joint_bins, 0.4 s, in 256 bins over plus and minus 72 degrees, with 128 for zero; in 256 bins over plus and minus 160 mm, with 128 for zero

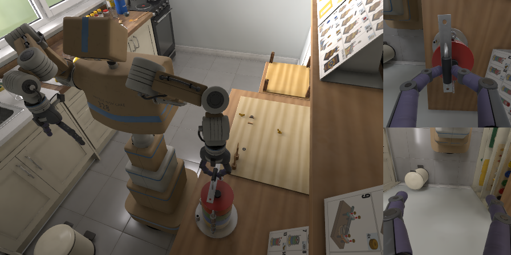R joints 154 -14 -124 72 -64 73 83, 345 -29 392, 0 0 -100, 0 100 0, 126, tips 0 -74 146, 0 74 147. L joints 138 -3 98 106 68 44 76, 280 509 302, 0 0 -100, -8 100 0, 10, tips 0 13 146, 0 -14 146. Torso joints 575. Base. Camera 646 602 957, -62 -27 -74, -33 94 -7

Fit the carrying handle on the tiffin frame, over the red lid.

128 128 128 128 128 128 128 255 128 128 128 128 128 128 127 134 134 116 128 129 136 0 128 128 128 128 128 128 128 128 128 128
